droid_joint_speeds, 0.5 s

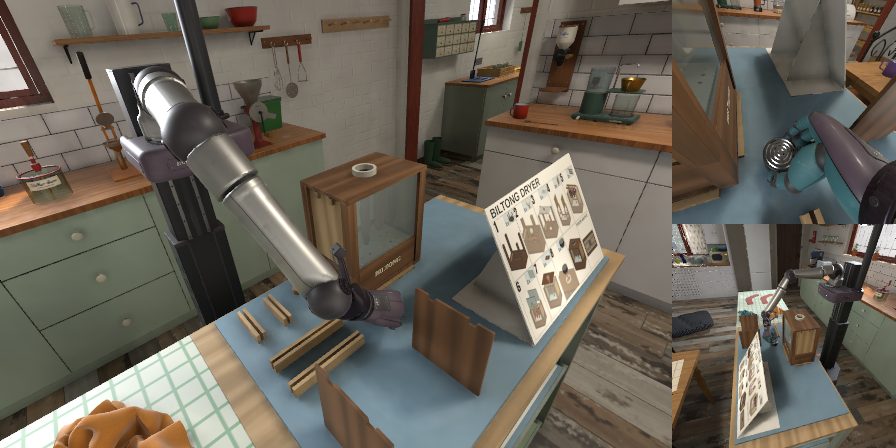R joints 9 95 24 49 30 47 -78, 596 183 38, -41 28 -87, 57 82 0, 32, tips 15 13 124, 15 78 125, 6 44 67, -10 40 60, -21 40 54. Torso joints 947. Base. Camera 969 -214 597, -68 53 -51, 65 76 -8

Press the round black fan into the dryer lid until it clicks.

[0.03, -0.12, 0.01, 0.13, 0.00, -0.02, 0.02, 0.81, 0.001, 0.004, -0.001, 0.000, -0.007, -0.001, 0.000, 0.002, -0.004, -0.002, 0.004, -0.002, 0.000, 0.001, -0.003, 0.000, 0.000, 0.000, 0.000]
